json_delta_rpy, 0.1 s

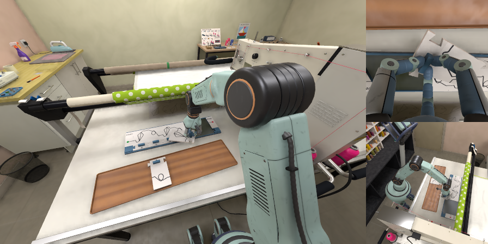R 497 31 75, 0 3 -100, 45 89 3, 11, tips 0 -12 143, 11 9 144, -11 9 144. Base. Head -14 44. Camera 55 190 630, 70 -17 -70, -24 -97 0

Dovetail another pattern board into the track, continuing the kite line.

{"arm": {"position": {"x": 7.0, "y": -8.1, "z": -0.6}, "rotation": {"roll": 0.1, "pitch": 0.1, "yaw": -10.6}, "grip": 0.11}}
